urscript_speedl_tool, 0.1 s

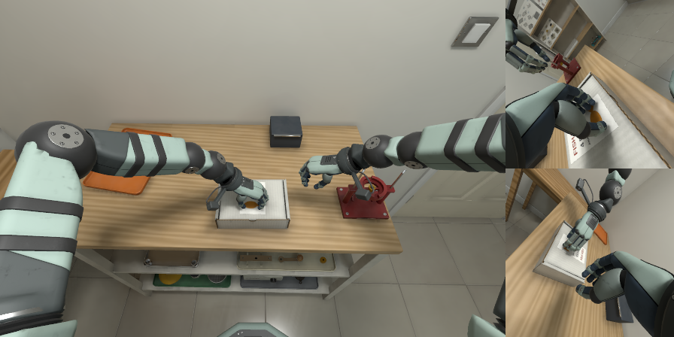R 161 539 371, -8 100 4, -92 -9 38, 15, tips 13 25 104, 18 53 105, 3 53 105, -11 53 102. L -3 624 351, 0 100 -1, -100 0 -3, 34, tips 13 -16 104, 17 -63 105, 3 -63 105, -11 -63 102. Base. Head 0 52. Camera 703, 0 79 62, 100 0 0

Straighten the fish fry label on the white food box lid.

speedl(in_tool([-0.022, -0.021, -0.025, 0.09, 0.03, -0.06]), a=5) # right
rq_move(206) # right
set_thumb([0.000, 0.000, 0.000]) # right
set_index([0.000, 0.000, 0.000]) # right
set_middle([0.000, 0.000, 0.000]) # right
set_ring([0.000, 0.000, 0.000]) # right
speedl(in_tool([0.012, -0.003, 0.028, 0.00, 0.00, 0.00]), a=5) # left
rq_move(145) # left
set_thumb([0.000, 0.000, 0.000]) # left
set_index([0.000, 0.000, 0.000]) # left
set_middle([0.000, 0.000, 0.000]) # left
set_ring([0.000, 0.000, 0.000]) # left
set_base([0.000, 0.000, 0.00])
set_head([0.00, 0.00])
